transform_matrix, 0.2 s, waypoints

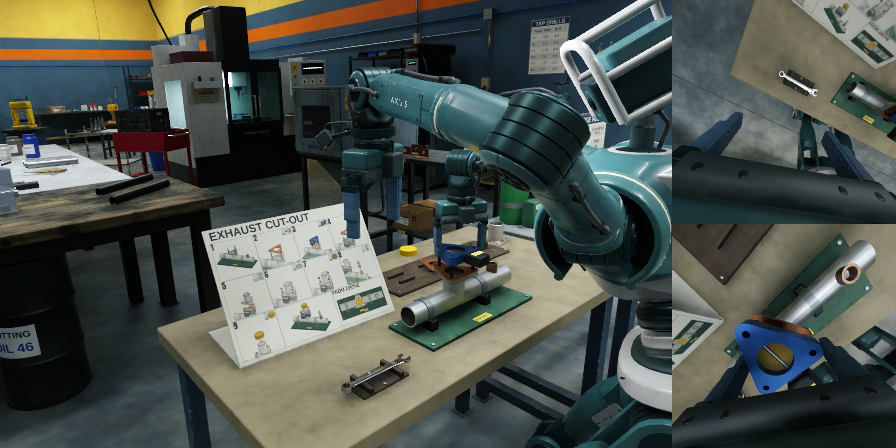R 372 -31 160, -1 1 -100, -70 -71 0, 95. L 352 370 335, 0 0 -100, 0 -100 0, 110. Base. Camera -58 1002 554, 59 -76 -28, -80 -60 -4
right matrix: 0.712 -0.702 -0.006 0.372 -0.702 -0.712 0.006 -0.031 -0.009 0.000 -1.000 0.160; gripper: 0.095
left matrix: 1.000 0.001 0.000 0.352 0.001 -1.000 0.000 0.370 0.000 0.000 -1.000 0.335; gripper: 0.110
base: 0.000 0.000 0.000

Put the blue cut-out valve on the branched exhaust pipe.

right matrix: 0.712 -0.702 -0.012 0.373 -0.702 -0.712 0.002 -0.031 -0.010 0.007 -1.000 0.156; gripper: 0.092
